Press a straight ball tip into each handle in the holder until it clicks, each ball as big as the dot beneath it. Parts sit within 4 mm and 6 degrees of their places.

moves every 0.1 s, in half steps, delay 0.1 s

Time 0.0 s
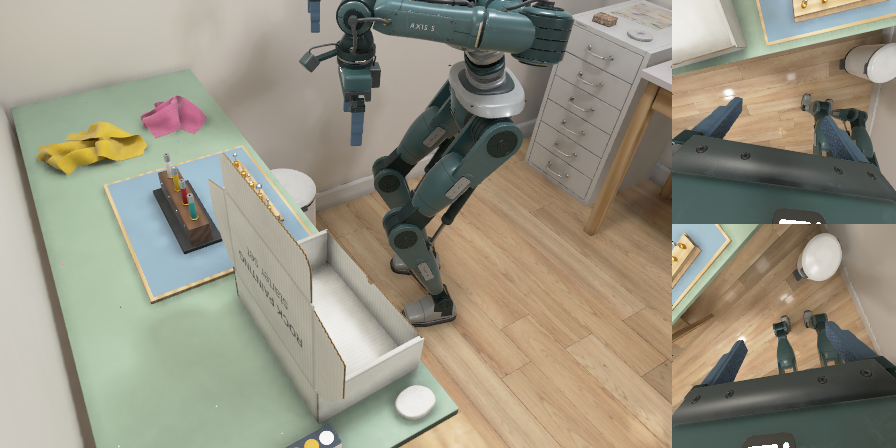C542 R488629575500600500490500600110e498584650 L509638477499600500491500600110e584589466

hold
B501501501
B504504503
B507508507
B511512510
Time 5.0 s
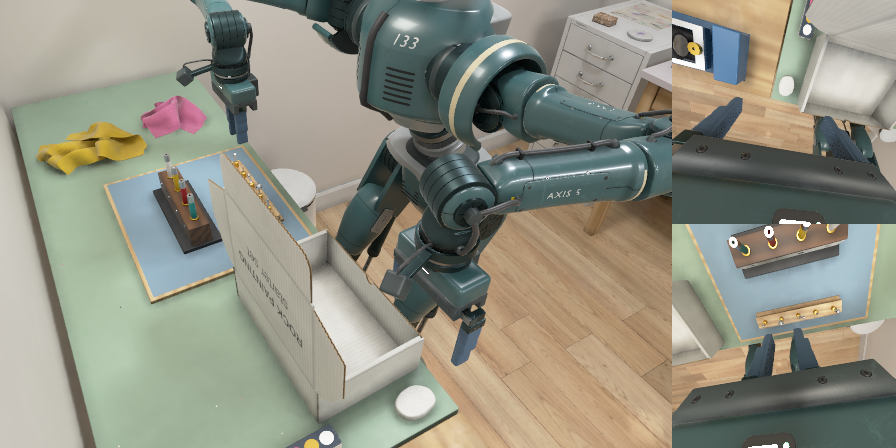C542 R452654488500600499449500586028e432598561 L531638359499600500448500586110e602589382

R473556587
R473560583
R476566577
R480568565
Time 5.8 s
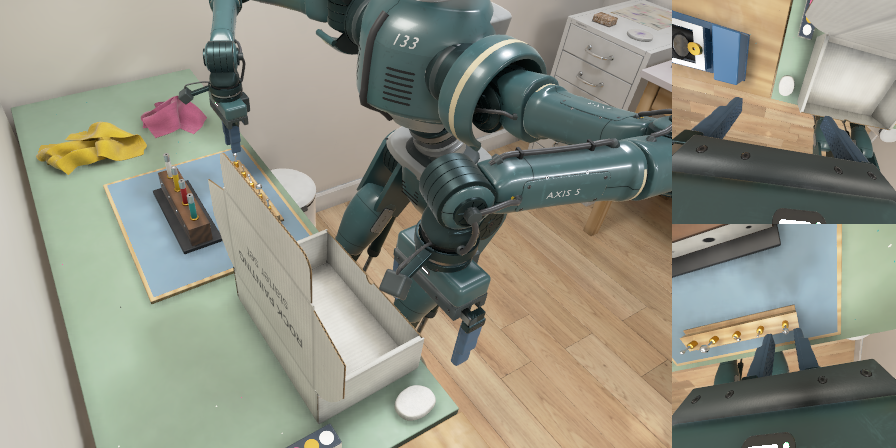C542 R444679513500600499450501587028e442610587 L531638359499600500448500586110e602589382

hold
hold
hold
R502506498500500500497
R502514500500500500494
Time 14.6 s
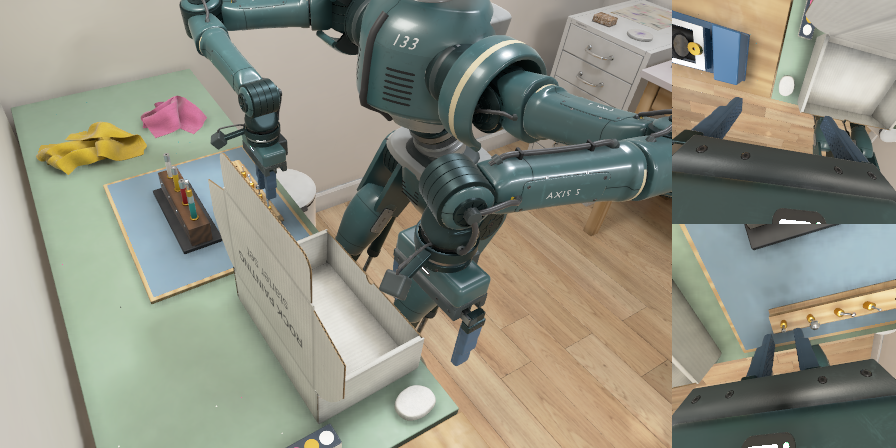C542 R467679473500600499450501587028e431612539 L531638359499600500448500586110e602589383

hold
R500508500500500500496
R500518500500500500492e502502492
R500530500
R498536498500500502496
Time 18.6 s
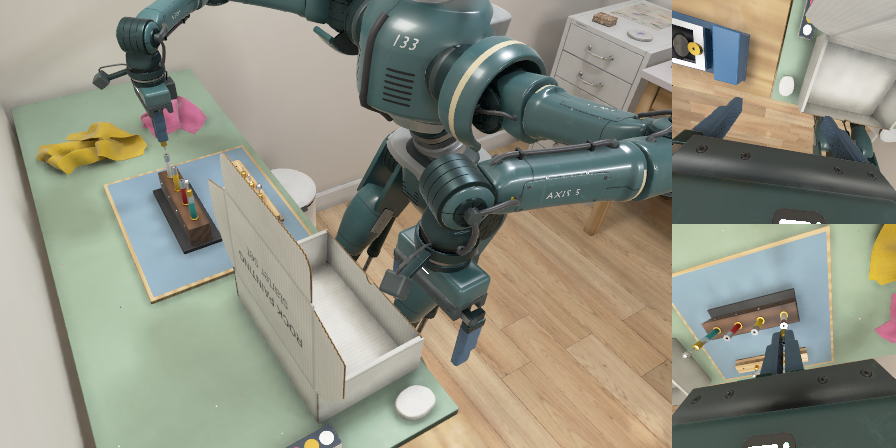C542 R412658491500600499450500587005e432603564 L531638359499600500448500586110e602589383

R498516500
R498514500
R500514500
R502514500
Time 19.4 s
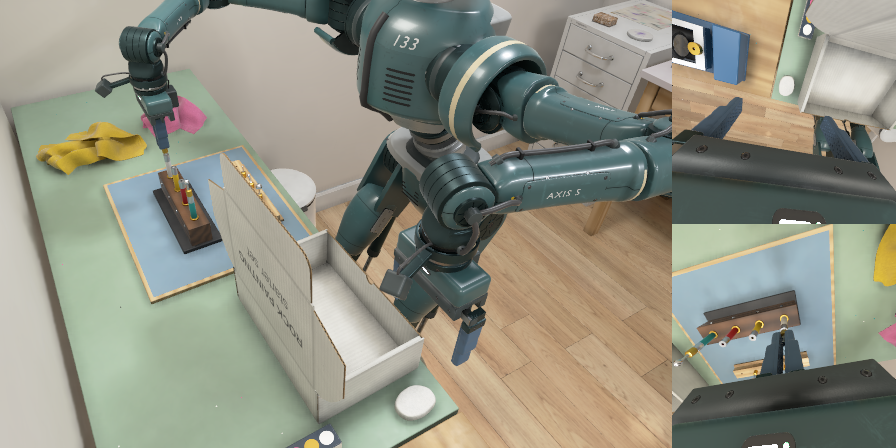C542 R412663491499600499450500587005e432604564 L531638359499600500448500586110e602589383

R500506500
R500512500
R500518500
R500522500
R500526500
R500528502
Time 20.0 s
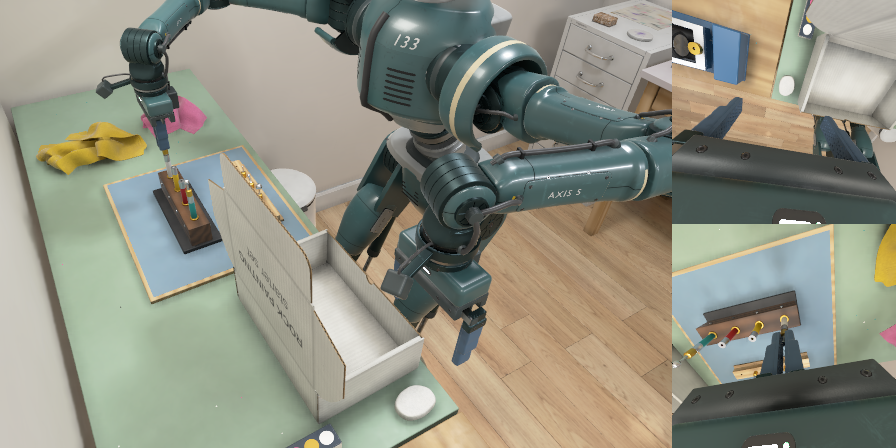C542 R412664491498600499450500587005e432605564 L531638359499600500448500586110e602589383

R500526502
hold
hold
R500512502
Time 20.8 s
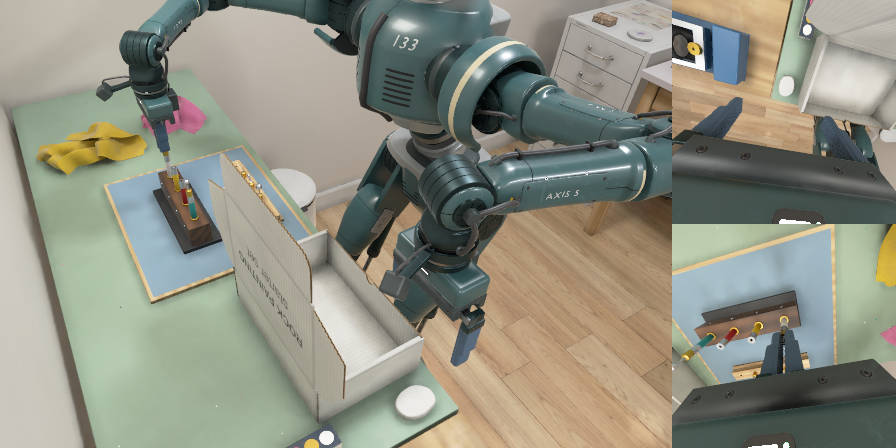C542 R412664491499600500450500587005e432605563 L531638359499600500448500586110e602589383

hold
R500500500
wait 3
R500500500500500500518
hold
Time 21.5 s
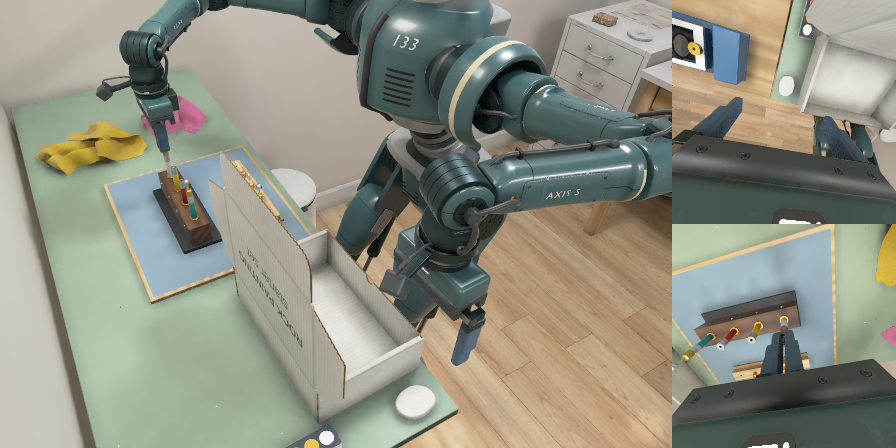C542 R412664491499600500450500587009e432605563 L531638359499600500448500586110e602589383

hold
hold
hold
hold
R510498507500500500505
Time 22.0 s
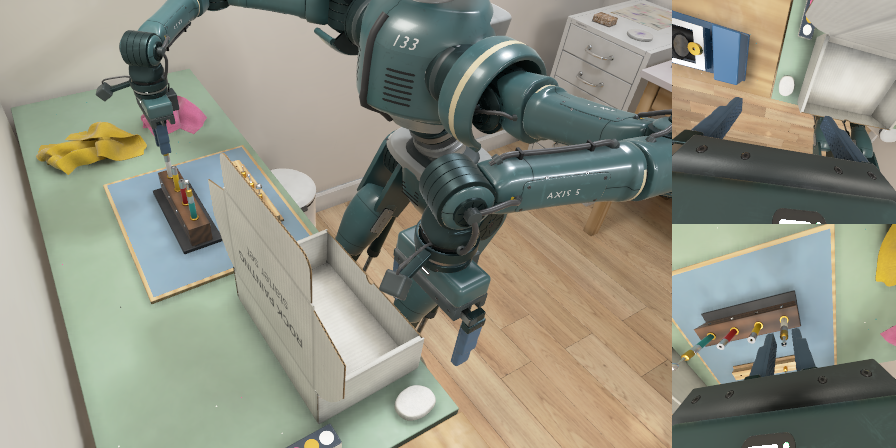C542 R412664491499600500450500587023e432605563 L531638359499600500448500586110e602589383

R523496513
R543498522
R562504529
R580514532
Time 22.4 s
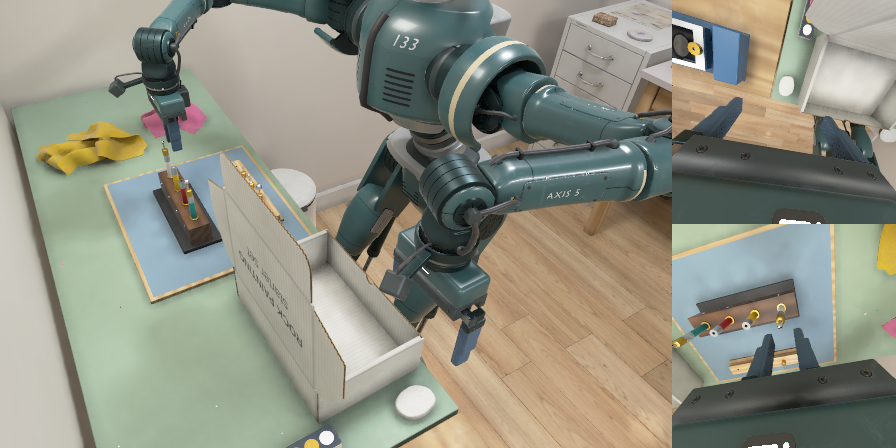C542 R420664495499600500450500587028e434605570 L531638359499600500448500586110e602589383

R590522531
R593530527
R591538521
R577546514e502514506
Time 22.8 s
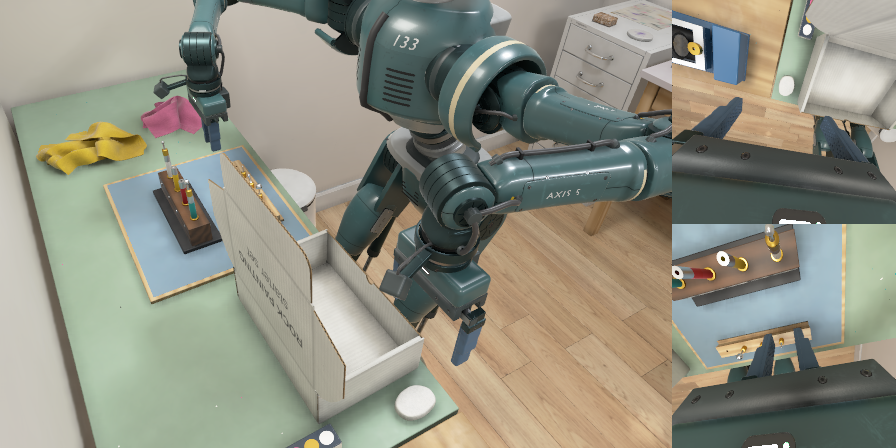C542 R440670502499600500450500587028e436608577 L531638359499600500448500586110e602589383

R562546509e500510498
R538538506e498510494
R518528503e500514496
R504514500
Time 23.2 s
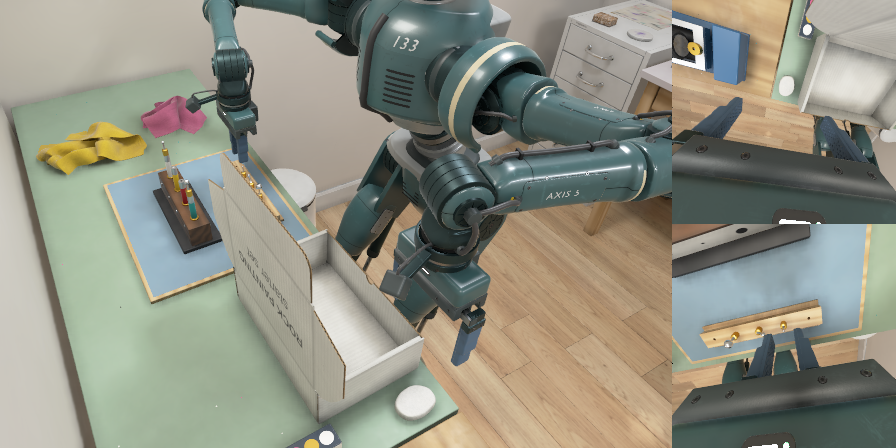C542 R450679503499600500450500587028e436611576 L531639359499600500448500586110e602589383

R500504500
hold
hold
R500506500500500500496
R500514500500500500492
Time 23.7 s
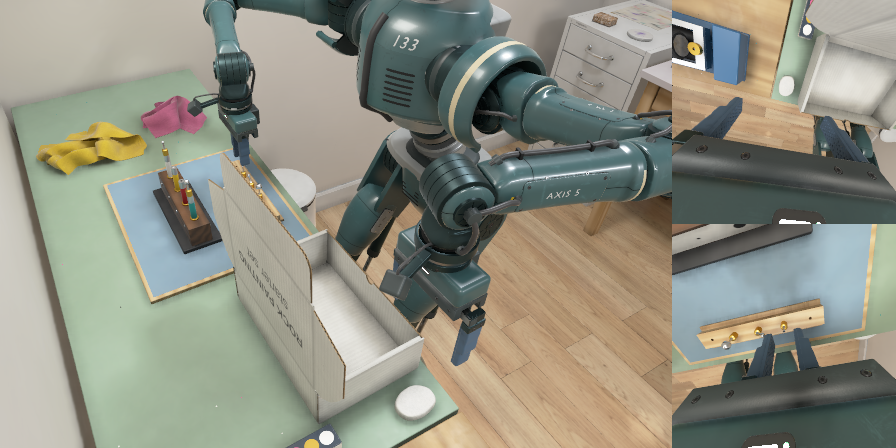C542 R450679503499600499450500587028e436611576 L531638359499600500448500586110e602589383

R500526500
R500534500500500500496
R500530500
R500520500
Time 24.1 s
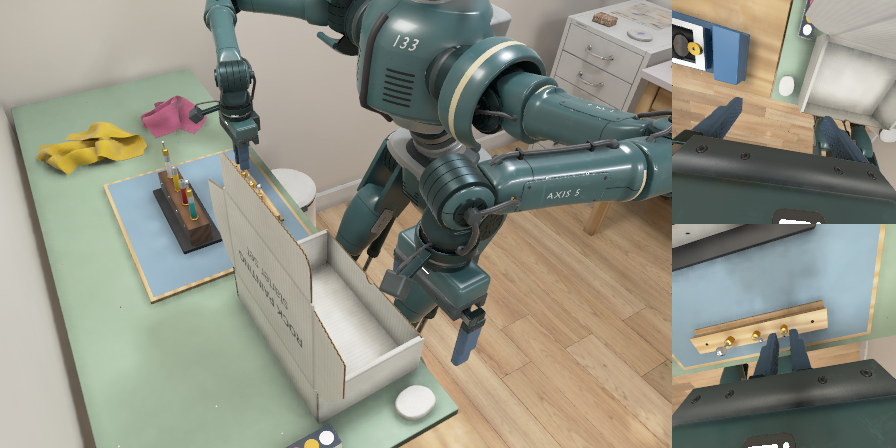C542 R450685503500600500450500587016e436614576 L531638359499600500448500586110e602589383

R500510500
hold
hold
R500500500500500500484
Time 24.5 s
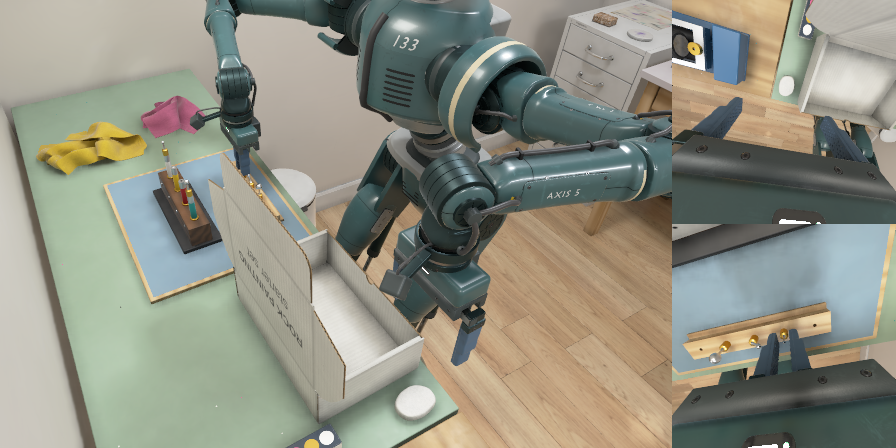C542 R450687503500600500450500587016e436615576 L531638359499600500448500586110e602589383

hold
hold
hold
hold
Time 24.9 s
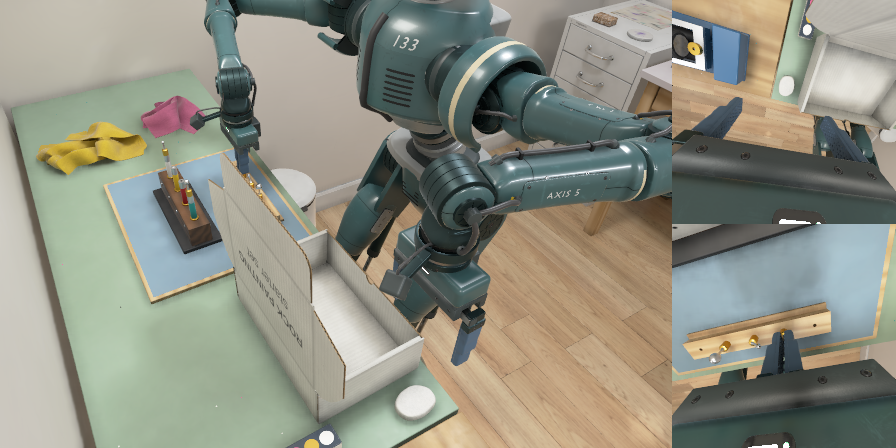C542 R450687503500600500450500587003e436615576 L531638359499600500448500586110e602589383

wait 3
R500490500
R500476500
R500460498
R498446494
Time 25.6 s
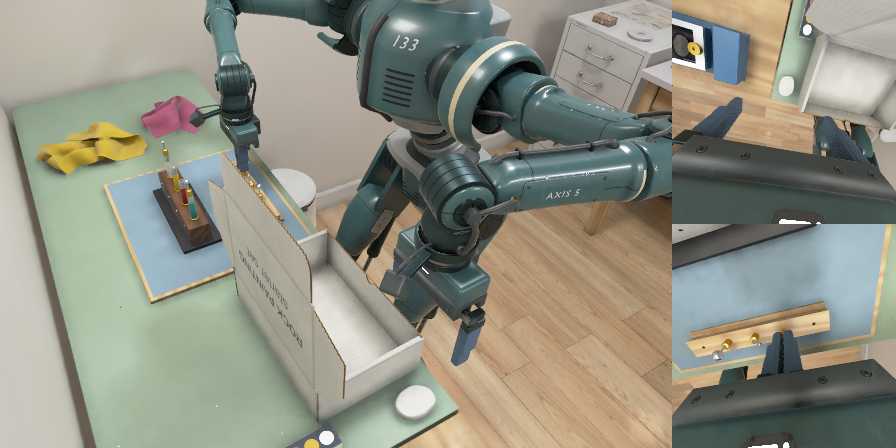C542 R450684503500600499450500587003e436613576 L531638359499600500448500586110e602589383

R495428480
R490418465
R483422449e485458451
R476432435e481462437
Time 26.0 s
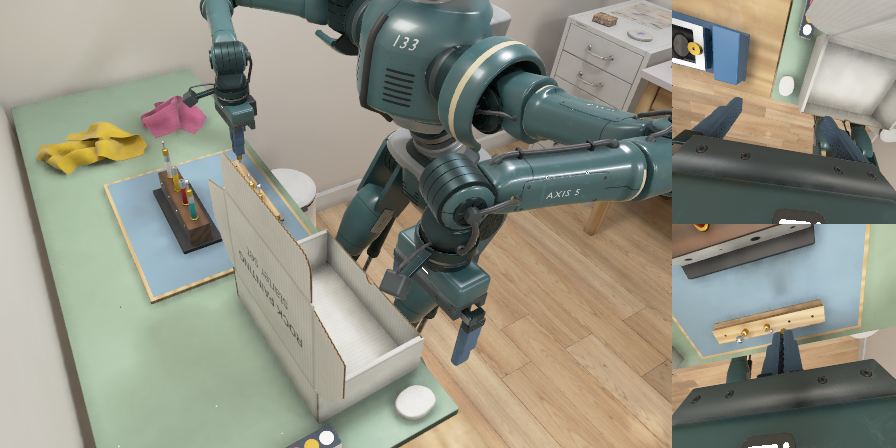C542 R448668498499600500450500587003e434606570 L531638359499600500448500586110e602590383

R466444428
R456460423
R444476425
R436486430
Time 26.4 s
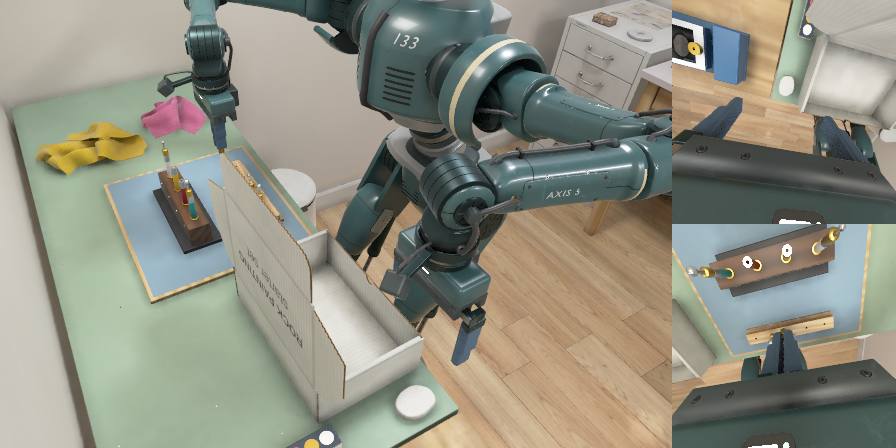C542 R440657481500600500450500587003e431601554 L531639359499600500448500586110e602589382

R437498442500500500500
R440508457
R456512472
R473510484
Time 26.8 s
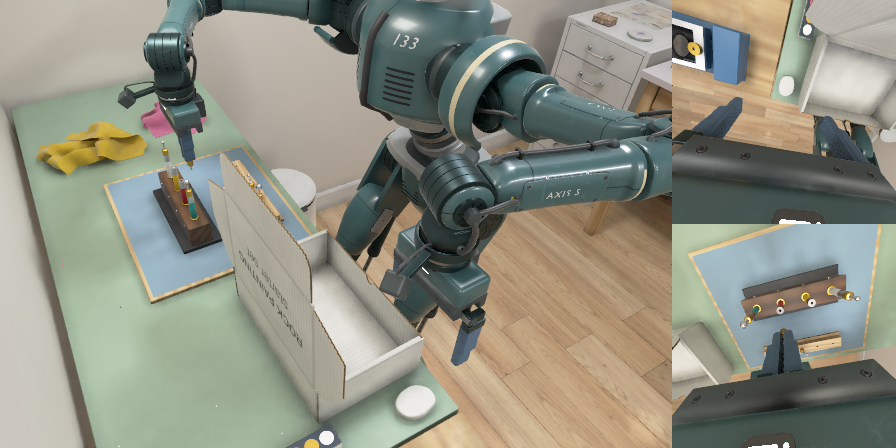C542 R427657470500600501450500587003e431602544 L531639359499600500448500586110e602589382

R486506495
R496502500
hold
hold
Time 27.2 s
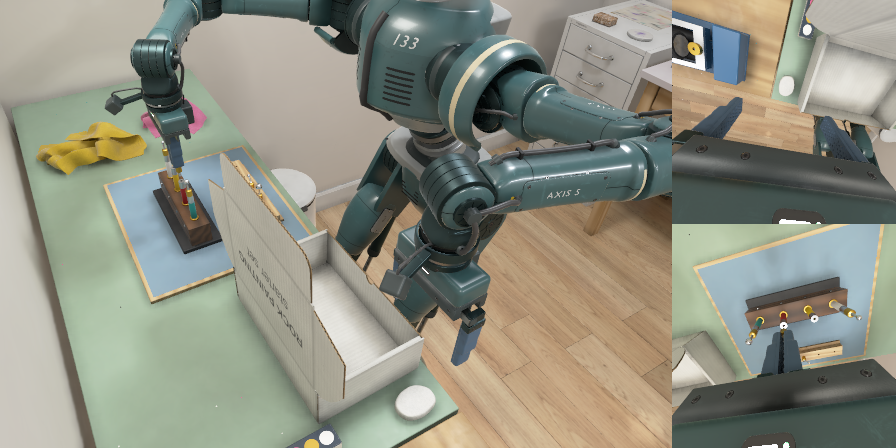C542 R425658468500600500450500587003e431603544 L531638359499600500448500586110e602589382

R500508500498500502500
R500516500
R500518500498500500500
R500514500
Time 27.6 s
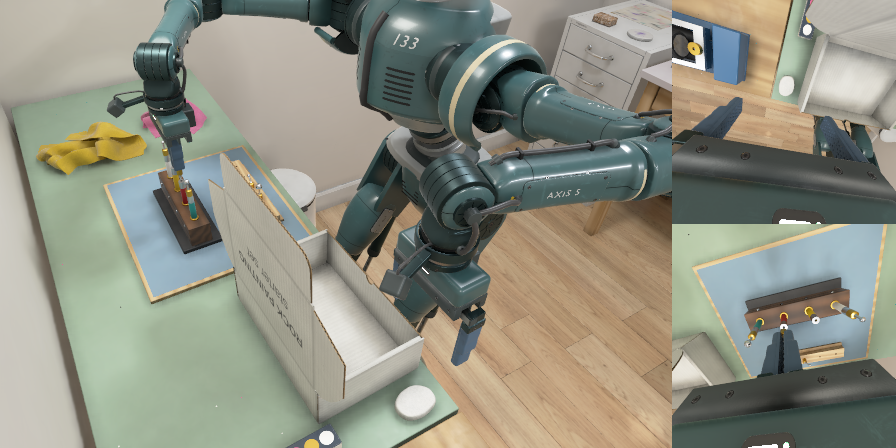C542 R425661468499600499450500587003e431604544 L531638359499600500448500586110e602589382

R500514500
R500514500
hold
hold
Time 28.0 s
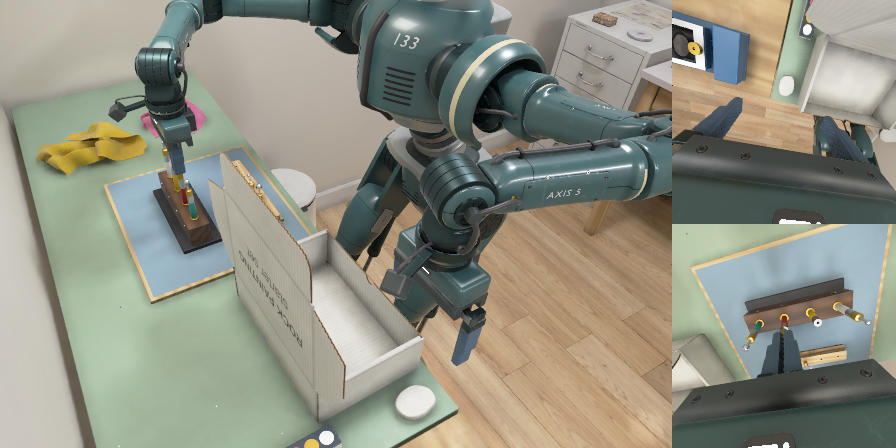C542 R425663468499600499450501587003e431605544 L531638359499600500448500586110e602589382

hold
R500512500
R500518500
R500522500
R500528500
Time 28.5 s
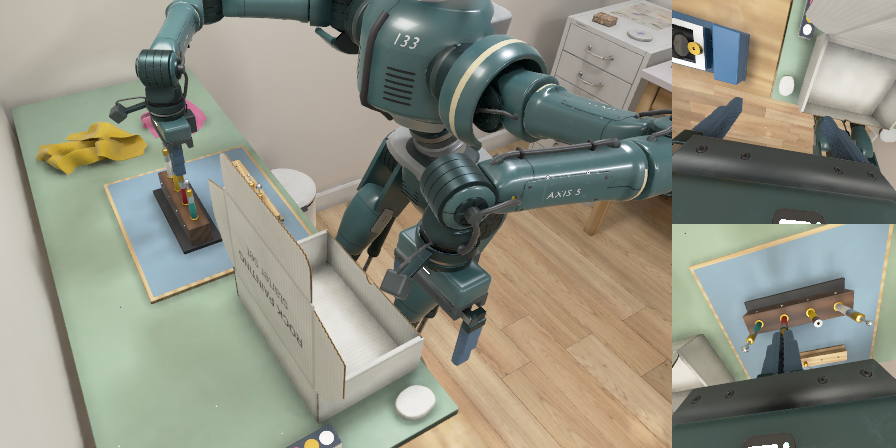C542 R425663468499600498450501587003e431605544 L531638359499600500448500586110e602589382

R500530500
R500528500
hold
hold
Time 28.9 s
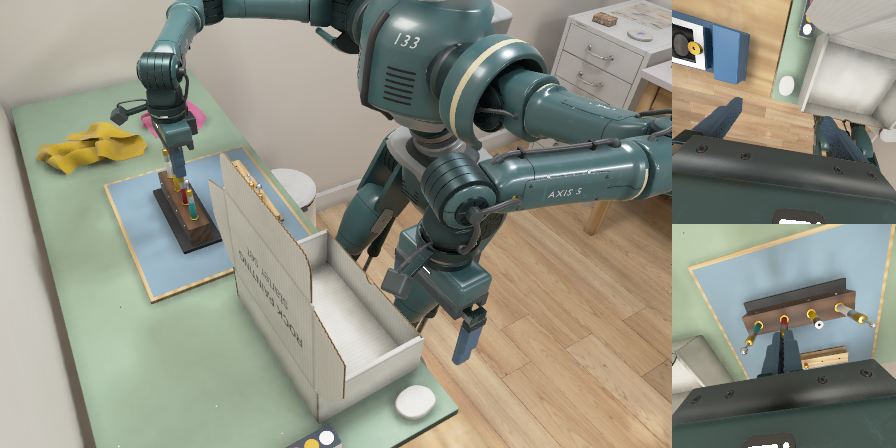C542 R425664468498600498450501587003e431606544 L531638359499600500448500586110e602589382

hold
R500512500
R500500500e500492498
R500496500
hold
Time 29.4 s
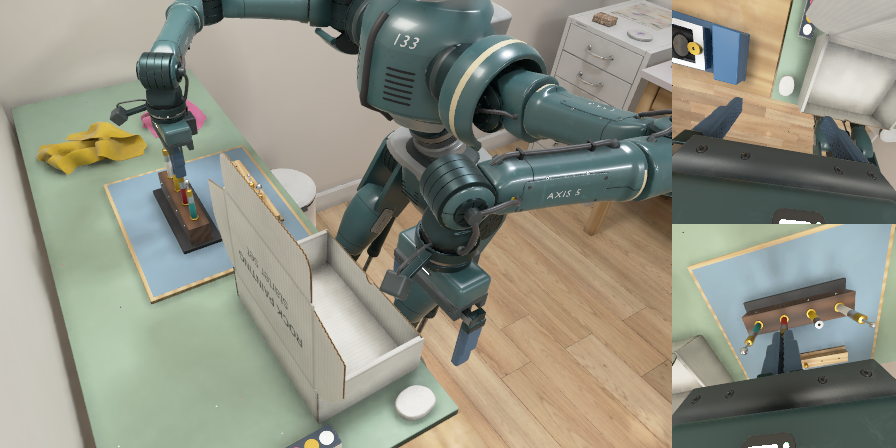C542 R425664468499600499450500587003e431605544 L531638359499600500448500586110e602589382

hold
R500496500500500500520
hold
hold
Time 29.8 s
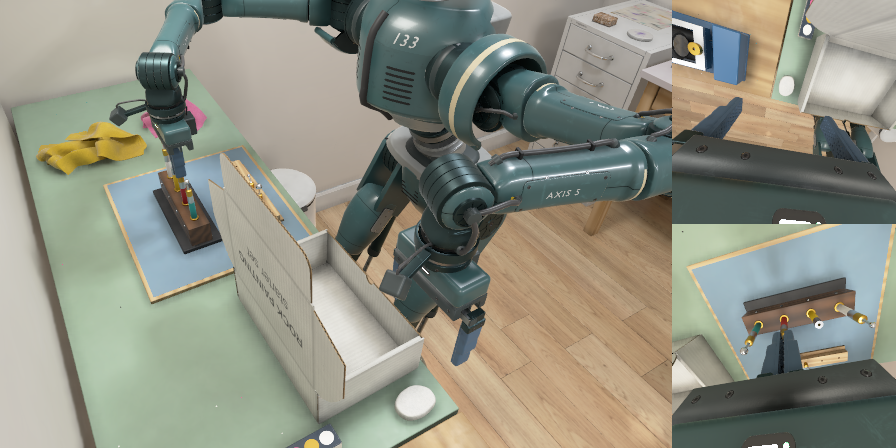C542 R425664468499600499450501587012e431605544 L531638359499600500448500586110e602589382

hold
hold
hold
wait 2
R510500505500500500505
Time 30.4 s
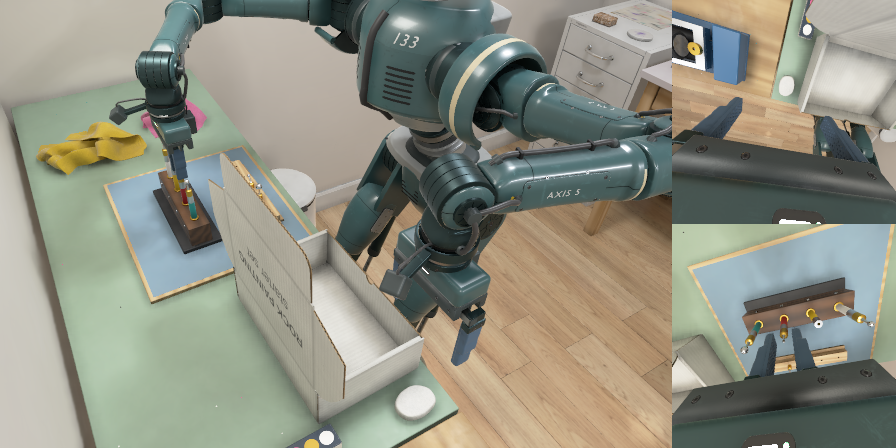C542 R425664468499600499450501587023e431605544 L531638359499600500448500586110e602589382

R523500511
R543502522
R560506531
R576512536
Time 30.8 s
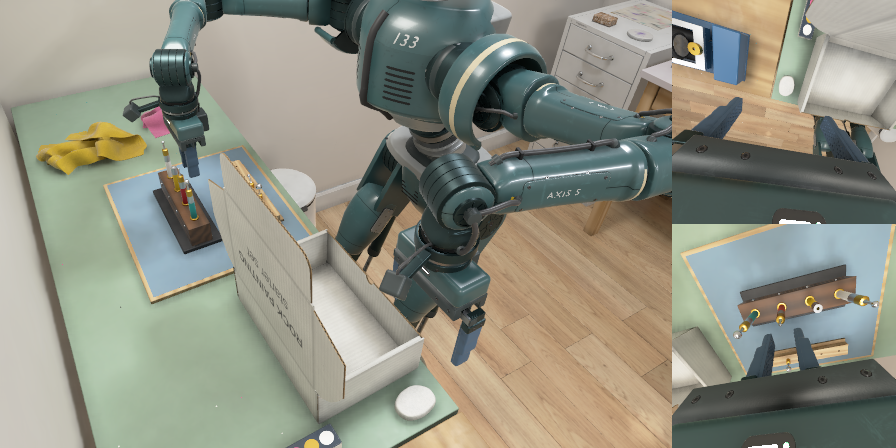C542 R434664473499600499450501587028e431605549 L531638359499600500448500586110e602589382

R586520535
R590530533502500500500
R588540531e500512506
R575546522e500512494
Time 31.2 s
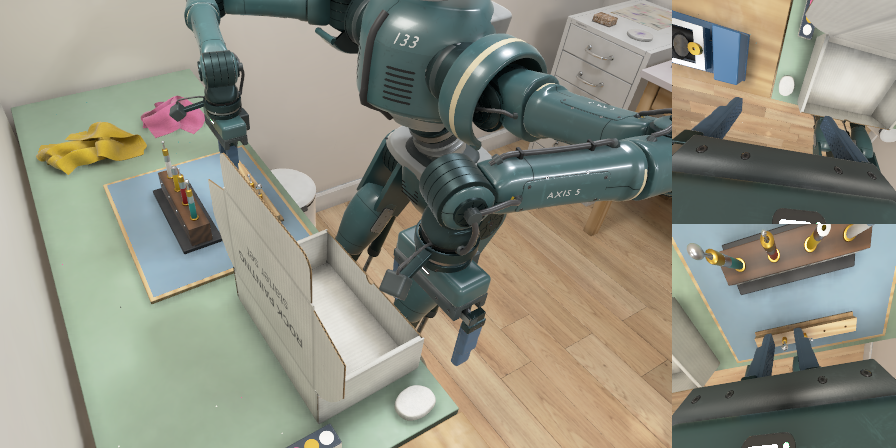C542 R453670481499600499450500587028e431607553 L531638359499600500448500586110e602589382

R559546515e498520492
R536538510
R516526505
R504514500
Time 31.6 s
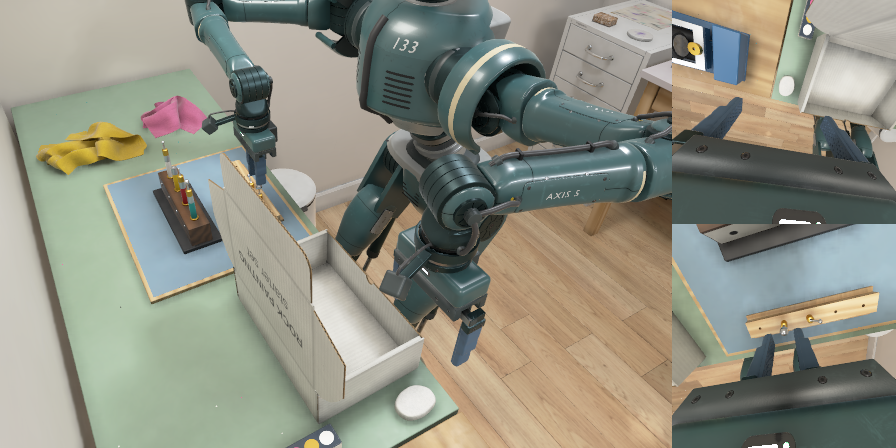C542 R461678483499600499450500587028e431611551 L531638359499600500448500586110e602589383

hold
R500500500
hold
R500502500500500498497
R498510500
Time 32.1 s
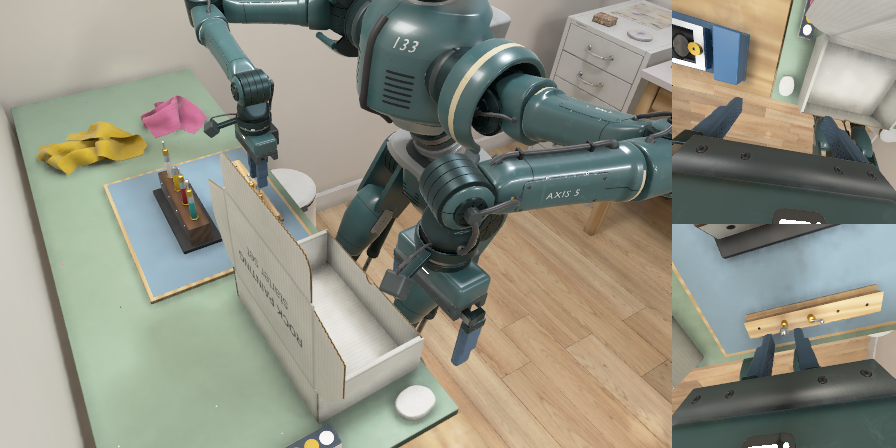C542 R462679483500600499450500587028e431612551 L531638359499600500448500586110e602589383

R498522500500500500496
R498540500
R500550500
R500544500e502516492
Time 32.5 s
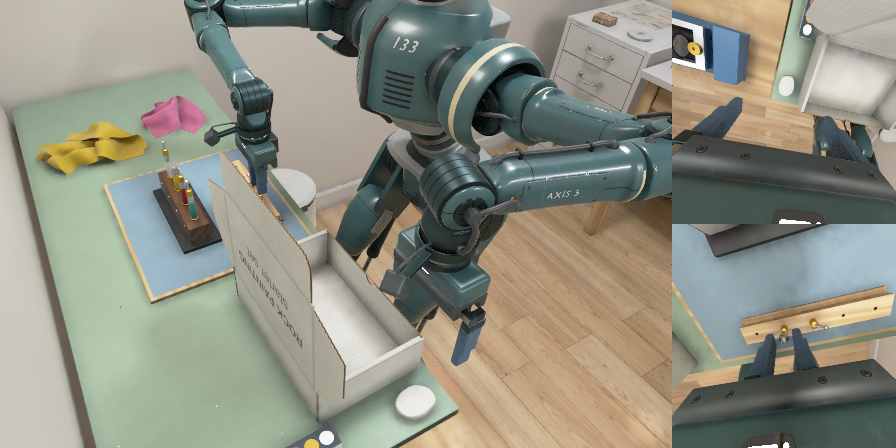C542 R461687483500600499450500587024e431616551 L531638359499600500448500586110e602590383

R500530500
R500514500
R500506502
hold
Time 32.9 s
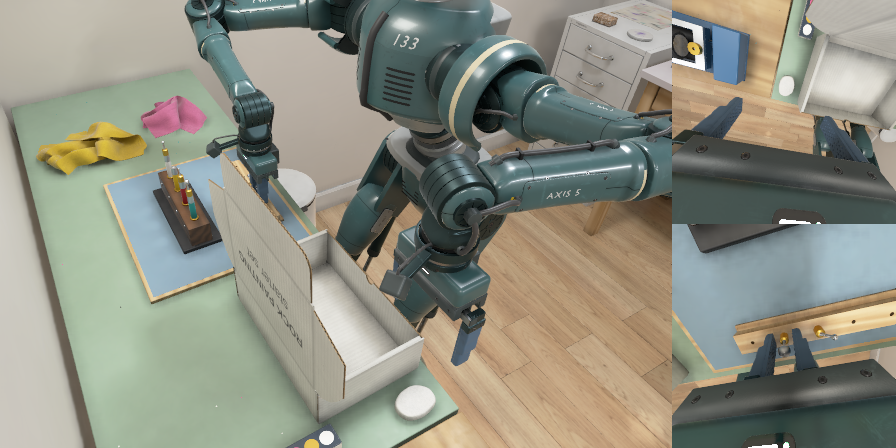C542 R461691483500600499450500587024e431617550 L531639359499600500448500586110e602589382

R500500500500500500476
hold
hold
hold
hold
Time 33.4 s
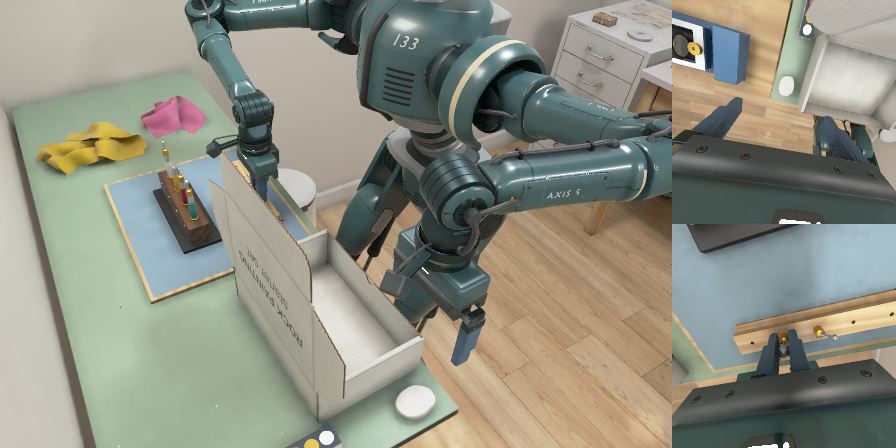C542 R461691483500600499450500587013e431617550 L531638359499600500448500586110e602589382

hold
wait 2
R500490500
R500476500
R498460502
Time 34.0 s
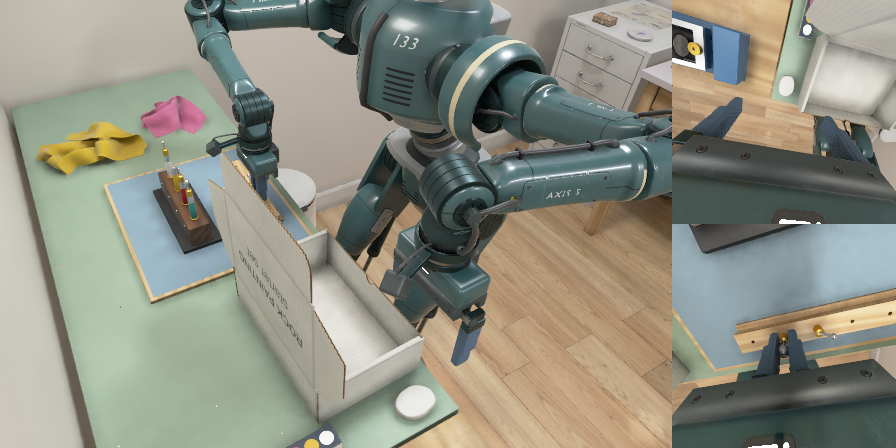C542 R461689483500600499450500587012e431616550 L531638359499600500448500586110e602589383

R494444502
R482428505
R465420512
R447424515
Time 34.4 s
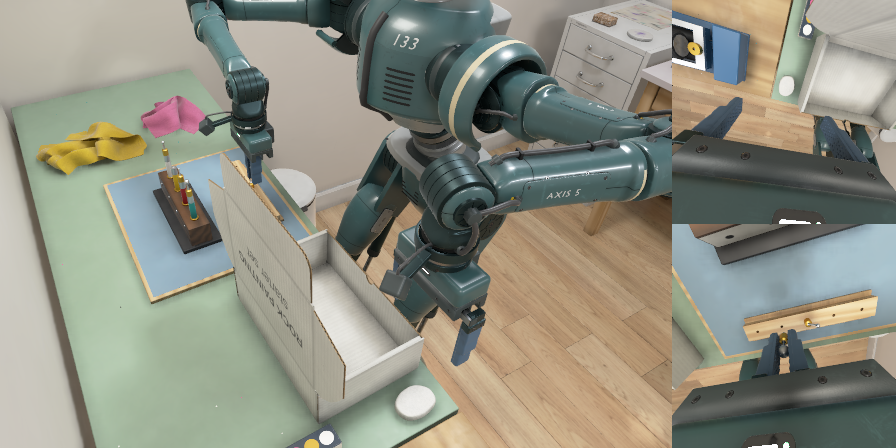C542 R457674485500600499450501587012e431608555 L531639359499600500448500586110e602589382

R431432514
R421446510
R414458503
R406474493e500488496
